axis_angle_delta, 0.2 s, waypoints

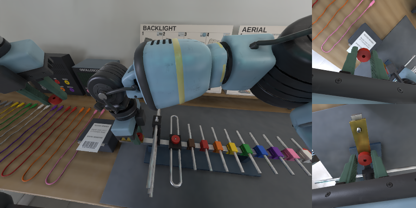R 397 90 108, 1 -15 -99, 100 3 0, 29. L 394 290 264, 31 3 -95, 50 -85 13, 27. Base. Camera 212 10 428, 74 7 -67, 10 -99 0

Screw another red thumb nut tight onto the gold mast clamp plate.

right position: 0.4 -1.6 0.0; rotation: -0.41 0.86 -0.29 0.3; gripper: 2.8
left position: -0.1 -0.1 0.1; rotation: 0.85 -0.53 0.02 0.1; gripper: 0.1
base: 0.0 0.0 0.0
